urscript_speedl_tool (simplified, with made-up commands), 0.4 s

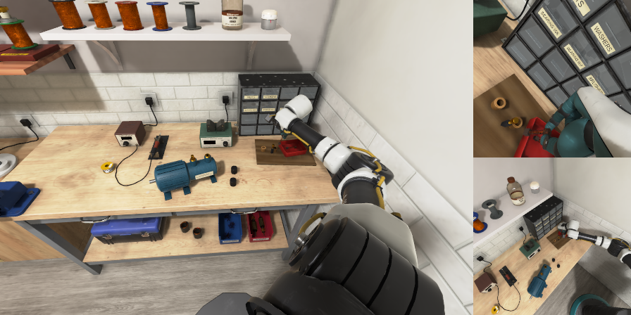R 221 526 717, 18 98 4, -18 -1 98, 0, tips 15 35 124, 16 56 126, 7 45 63, -10 43 56, -22 42 51. Base. Head -46 42. Camera 1465, 1 68 73, 100 -2 0

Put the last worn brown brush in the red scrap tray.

speedl(in_tool([-0.084, 0.017, 0.114, -0.05, 0.10, 0.09]), a=5)
rq_move(255)
set_thumb([0.000, 0.004, -0.002])
set_index([0.002, -0.005, -0.001])
set_middle([0.000, 0.000, 0.003])
set_ring([0.000, 0.000, 0.000])
set_little([0.001, -0.003, 0.003])
set_base([0.000, 0.000, 0.000])
set_head([0.00, 0.00])
